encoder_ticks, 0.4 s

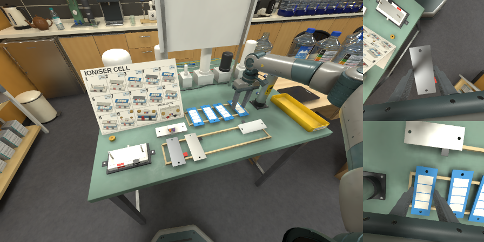R joints 93 46 -101 72 -86 82 -163, 708 -415 825, 0 0 -100, -14 99 0, 55. L joints 128 65 -102 95 -72 112 -96, 521 481 1118, 0 0 -100, -80 60 0, 55. Torso joints 607. Base. Camera 136 -10 1334, 70 -9 -71, -13 -99 0
3101,2577,902,2867,1075,2981,191,55,3507,2792,892,3130,1229,3319,961,55,607,0,0,2048

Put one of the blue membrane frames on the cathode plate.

3156,2578,916,2902,1092,3041,308,44,3508,2792,892,3131,1229,3319,961,44,607,0,0,2048
